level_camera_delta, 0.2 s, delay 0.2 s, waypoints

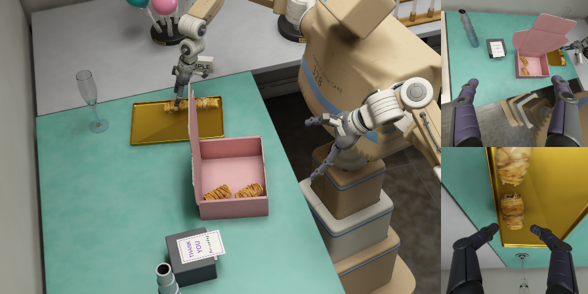R -273 1559 1693, -34 94 -2, 4 0 -100, 55, tips 0 -36 146, 0 36 146. L 143 1176 1062, -64 74 21, 0 -27 96, 126, tips 0 75 146, 0 -74 147. Base. Camera 1628, -5 73 68, 100 7 0

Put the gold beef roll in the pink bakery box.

R496535499500499500493t500503500i500494500 L500500500 B500500500
